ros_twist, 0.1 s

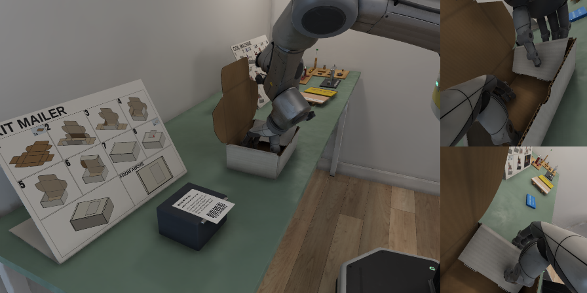R 548 -37 837, 4 28 -96, -11 -95 -28, 41, tips 14 21 134, 25 79 135, 6 79 135, -11 79 131. L 577 104 798, 1 0 -100, -83 56 -1, 76, tips 11 -4 134, 25 -95 135, 7 -97 135, -12 -98 131. Base. Camera 405 978 1282, 30 -84 -45, -94 -33 0

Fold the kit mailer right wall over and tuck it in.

right_twist: {linear: {x: -0.005, y: -0.010, z: -0.034}, angular: {x: 0.00, y: 0.00, z: 0.00}}
right_gripper: {position: 0.032}
right_thumb: {thumb_x: 0.005, thumb_y: 0.033, thumb_z: -0.006}
right_index: {index_x: 0.000, index_y: -0.019, index_z: -0.011}
right_middle: {middle_x: 0.000, middle_y: 0.000, middle_z: 0.000}
right_ring: {ring_x: 0.000, ring_y: -0.011, ring_z: 0.000}
left_twist: {linear: {x: 0.000, y: 0.000, z: 0.000}, angular: {x: 0.00, y: 0.00, z: 0.00}}
left_gripper: {position: 0.075}
left_thumb: {thumb_x: 0.000, thumb_y: 0.000, thumb_z: 0.000}
left_index: {index_x: 0.000, index_y: 0.000, index_z: 0.000}
left_middle: {middle_x: 0.000, middle_y: 0.000, middle_z: 0.000}
left_ring: {ring_x: 0.000, ring_y: 0.000, ring_z: 0.000}
cmd_vel: {linear: {x: 0.000, y: 0.000}, angular: {z: 0.00}}
